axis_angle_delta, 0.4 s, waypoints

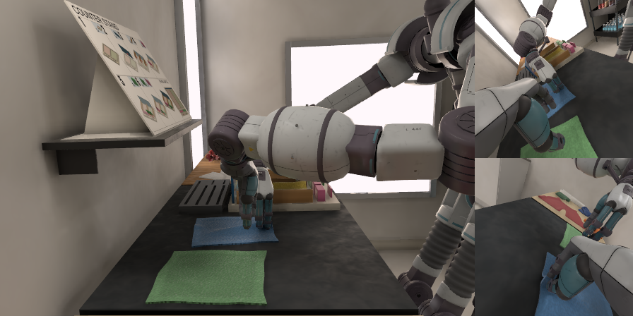R 603 117 30, 0 1 -100, 0 100 1, 0, tips 22 41 153, 30 61 154, 6 60 153. L 643 298 118, 0 -1 -100, 1 100 -1, 62, tips 21 -17 153, 30 -99 154, 6 -99 154. Base. Camera 597 1208 434, 7 -98 -18, -100 -7 -4

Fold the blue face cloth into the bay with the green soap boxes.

right position: -3.6 0.0 0.0; rotation: 0.18 0.93 0.31 0.2; thumb: 0.2 1.7 -0.5; index: -0.1 -1.2 -0.5; middle: 0.0 -0.2 -0.1
left position: 0.1 -2.5 -0.5; gripper: 6.2; thumb: 0.0 0.0 0.0; index: 0.0 0.0 0.0; middle: 0.0 0.1 0.0
base: 0.0 0.0 0.0
